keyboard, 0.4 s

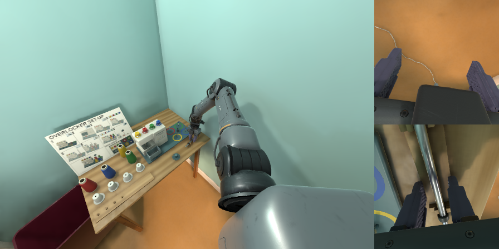R 44 781 642, -10 98 -14, 79 0 -61, 32. L -302 793 -54, 0 100 0, 7 0 100, 94. Base. Head -86 44. Camera 803, 0 69 72, 100 0 0

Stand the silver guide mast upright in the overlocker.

R> x32
